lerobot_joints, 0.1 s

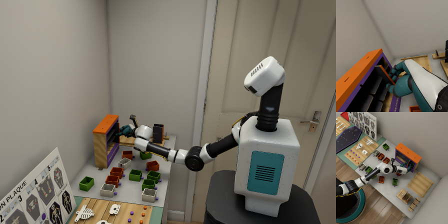R joints 43 6 58 -38 -40 118, 752 -351 138, 87 15 -47, 18 -98 0, 14, tips 15 33 124, 24 61 125, 6 62 125, -10 40 67, -21 38 59. Torso joints 315. Base. Camera 134 800 831, 25 -89 -39, -96 -29 5
{"j1.pos": 43.0, "j2.pos": 5.5, "j3.pos": 57.6, "j4.pos": -37.7, "j5.pos": -39.7, "j6.pos": 117.5, "grip.pos": 15, "thumb_x.pos": 15.2, "thumb_y.pos": 32.6, "thumb_z.pos": 124.2, "index_x.pos": 23.9, "index_y.pos": 61.4, "index_z.pos": 125.4, "middle_x.pos": 5.8, "middle_y.pos": 62.0, "middle_z.pos": 125.3, "ring_x.pos": -9.9, "ring_y.pos": 40.0, "ring_z.pos": 66.6, "little_x.pos": -21.3, "little_y.pos": 38.5, "little_z.pos": 59.0, "t1.pos": 314.8, "forward.pos": 0.0, "left.pos": 0.0, "turn_left.pos": 0.0}

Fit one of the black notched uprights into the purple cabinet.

{"j1.pos": 43.1, "j2.pos": 5.5, "j3.pos": 57.3, "j4.pos": -37.9, "j5.pos": -39.5, "j6.pos": 117.7, "grip.pos": 15, "thumb_x.pos": 15.1, "thumb_y.pos": 32.7, "thumb_z.pos": 124.2, "index_x.pos": 23.5, "index_y.pos": 60.9, "index_z.pos": 125.2, "middle_x.pos": 5.8, "middle_y.pos": 61.8, "middle_z.pos": 125.2, "ring_x.pos": -9.9, "ring_y.pos": 40.0, "ring_z.pos": 66.9, "little_x.pos": -20.6, "little_y.pos": 38.6, "little_z.pos": 58.6, "t1.pos": 314.8, "forward.pos": 0.0, "left.pos": 0.1, "turn_left.pos": 0.0}
